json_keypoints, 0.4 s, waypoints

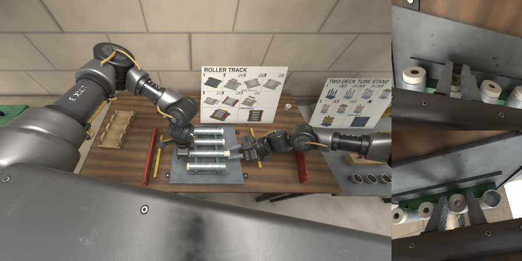R 404 -102 52, -13 78 -61, -98 -17 -1, 31. L 367 109 49, 0 0 -100, 99 17 0, 16. Base. Head 10 57. Camera 119 12 662, 53 10 -84, 18 -98 0
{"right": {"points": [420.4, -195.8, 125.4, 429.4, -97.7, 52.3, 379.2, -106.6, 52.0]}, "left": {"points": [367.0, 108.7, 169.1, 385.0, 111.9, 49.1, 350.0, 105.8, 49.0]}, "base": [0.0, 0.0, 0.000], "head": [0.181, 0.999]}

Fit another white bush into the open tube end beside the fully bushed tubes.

{"right": {"points": [417.4, -177.6, 125.4, 411.1, -82.3, 52.0, 391.4, -85.8, 51.9]}, "left": {"points": [367.2, 109.2, 169.1, 385.3, 112.4, 49.2, 350.2, 106.3, 49.0]}}
